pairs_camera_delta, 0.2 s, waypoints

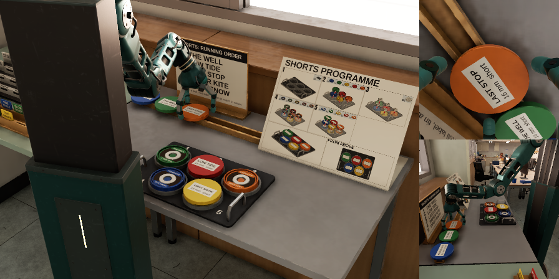R -55 -110 1894, 2 85 53, -99 -6 14, 116, tips 0 -66 152, 57 33 152, -58 33 152. Base. Camera 954, -2 -85 -53

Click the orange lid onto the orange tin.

position x=+0 y=+7 z=+4 rotation rx=+0.1 ry=+0.0 rz=+0.0 grip=-20 thumb thumb_x=+0 thumb_y=+12 thumb_z=+0 index index_x=-11 index_y=-6 index_z=+0 middle middle_x=+10 middle_y=-6 middle_z=+0 | base forward=+0 left=+0 turn_left=+0.0
